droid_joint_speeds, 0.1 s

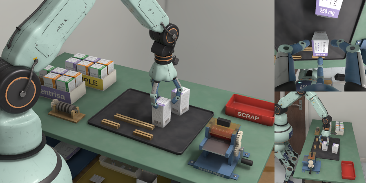R joints 19 39 95 3 41 102, 497 -180 101, 0 0 -100, -55 -83 0, 66, tips 0 -41 146, 35 20 146, -35 20 146. Torso joints 303. Base. Camera -675 -732 843, 77 43 -48, 49 -87 0

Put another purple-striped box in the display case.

[0.00, 0.01, -0.01, 0.00, 0.00, 0.00, 0.53, 0.000, 0.000, 0.000, 0.000, 0.000, 0.000, 0.000, 0.000, 0.000, 0.000, 0.000, 0.000, 0.00]
